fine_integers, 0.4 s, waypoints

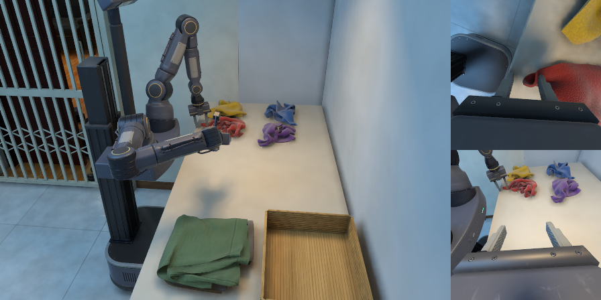R 401 -166 201, 0 87 -50, 100 0 0, 80. L 246 307 16, 10 3 -99, 95 31 11, 48. Base. Camera 589 -1512 973, -10 85 -52, 99 11 -1
40136,-16572,20093,-15824,-15853,-9162,8002,24560,30701,1570,18101,24864,1347,4771,0,0,0

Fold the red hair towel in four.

40111,-16562,20041,-15814,-15849,-9110,8001,24771,30775,1431,18123,24878,1269,3702,0,11,-2
